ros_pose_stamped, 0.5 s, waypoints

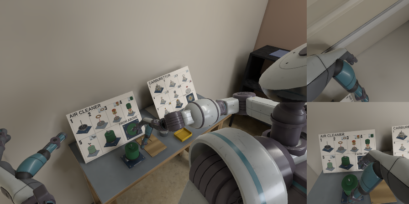R 555 270 158, 2 58 -81, 100 -3 0, 107, tips 21 -8 153, 32 125 155, 8 113 154. L 274 625 563, 95 -31 6, -30 -95 -11, 119, tips 21 14 152, 30 -130 154, 6 -130 154. Base. Camera -160 453 914, 76 -29 -58, -36 -93 -1
right_pose: {position: {x: 0.5546, y: 0.2702, z: 0.1576}, orientation: {x: -0.681, y: -0.665, z: -0.221, w: 0.213}}
right_gripper: {position: 0.1067}
right_thumb: {thumb_x: 0.0210, thumb_y: -0.0082, thumb_z: 0.1532}
right_index: {index_x: 0.0317, index_y: 0.1253, index_z: 0.1550}
right_middle: {middle_x: 0.0085, middle_y: 0.1127, middle_z: 0.1537}
left_pose: {position: {x: 0.2736, y: 0.6252, z: 0.5625}, orientation: {x: 0.672, y: -0.142, z: 0.723, w: 0.075}}
left_gripper: {position: 0.1190}
left_thumb: {thumb_x: 0.0214, thumb_y: 0.0135, thumb_z: 0.1519}
left_index: {index_x: 0.0299, index_y: -0.1296, index_z: 0.1536}
left_middle: {middle_x: 0.0058, middle_y: -0.1301, middle_z: 0.1545}
base: {forward: 0.0000, left: 0.0000, turn_left: 0.000}

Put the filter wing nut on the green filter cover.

right_pose: {position: {x: 0.5546, y: 0.2704, z: 0.1575}, orientation: {x: -0.681, y: -0.665, z: -0.220, w: 0.213}}
right_gripper: {position: 0.0856}
right_thumb: {thumb_x: 0.0211, thumb_y: -0.0132, thumb_z: 0.1522}
right_index: {index_x: 0.0221, index_y: 0.1300, index_z: 0.1528}
right_middle: {middle_x: 0.0083, middle_y: 0.0546, middle_z: 0.0962}
left_pose: {position: {x: 0.2736, y: 0.6254, z: 0.5624}, orientation: {x: 0.672, y: -0.142, z: 0.723, w: 0.075}}
base: {forward: 0.0000, left: 0.0002, turn_left: 0.000}
